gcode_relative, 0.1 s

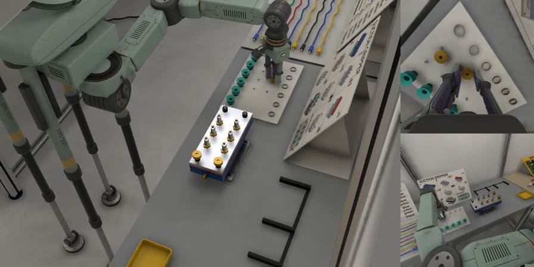R 566 431 872, 0 0 -100, 84 -54 0, 27. Base. Camera 1073 -721 2029, -39 53 -75, 85 52 -8

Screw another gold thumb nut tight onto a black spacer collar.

G91 G1 X0.0 Y0.0 Z0.0 A0.0 B0.0 C0.0 S9.3
